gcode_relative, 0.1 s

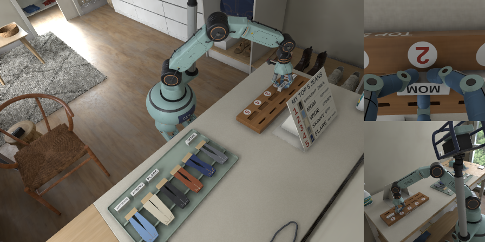R 422 400 52, 8 2 -100, 51 86 6, 21, tips 0 -17 145, 13 5 145, -22 12 148. Base. Camera 912 -621 1001, -57 37 -74, 67 73 -15

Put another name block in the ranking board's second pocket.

G91 G1 X0.0 Y0.1 Z-1.6 A0.0 B0.0 C0.0 S6.3
